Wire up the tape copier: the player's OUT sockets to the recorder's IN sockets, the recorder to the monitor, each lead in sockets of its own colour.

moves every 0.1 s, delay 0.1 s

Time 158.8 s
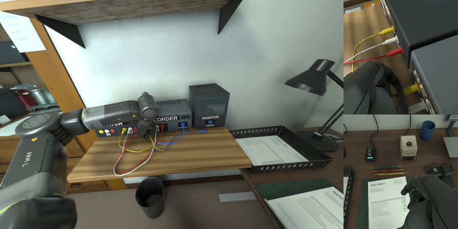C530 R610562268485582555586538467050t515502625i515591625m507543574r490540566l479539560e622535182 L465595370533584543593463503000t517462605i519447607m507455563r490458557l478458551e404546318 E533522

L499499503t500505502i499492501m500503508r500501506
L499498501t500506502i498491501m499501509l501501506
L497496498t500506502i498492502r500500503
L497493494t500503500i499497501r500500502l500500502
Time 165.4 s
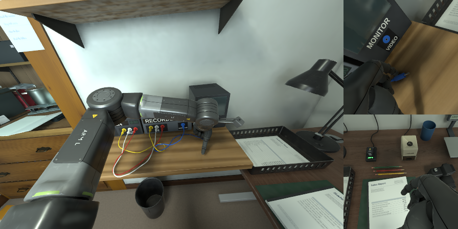C530 R610562268485582555586538467050t515502625i515591625m507543574r490540566l479539560e622535180 L528597346488599492472489405072t515513623i515394623m506457574r490460566l478461560e448535329 E533522

L498482503500500497500
L497483505500500494500t500497501i500510502
L496491509499500491500t500492502i500515502
L495500513499501489500t500489501i500517495
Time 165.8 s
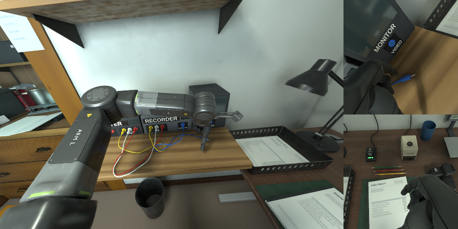C530 R610562268485582555586538467050t515502625i515591625m507543574r490540566l479539560e622535180 L528591347494599492471490405067t515511623i515401625m506457574r490460566l478461560e443534328 E533522

L494505515499501487500t500488500i500513489
L494505515499500486500t500491498i501512483
L494505515499500485500t499491493i501510488
L495504514500500486500t500488486i501510494
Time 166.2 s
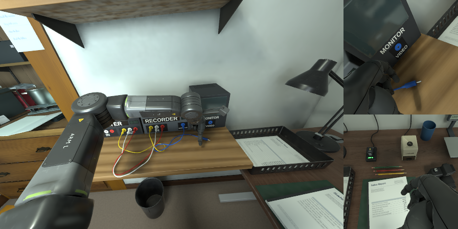C530 R610562268485582555586538467050t515502625i515591625m507543574r490540566l479539560e622535180 L527593353511599490469494405042t516496623i516421611m506457574r490460566l478461560e433541328 E533522

L495504513500500487500t500489484i501510499
L496504511499500489500t501489489i502512500
L496503509499500491500t501490495i501505500
L497502507500500494500t501489499i500505500
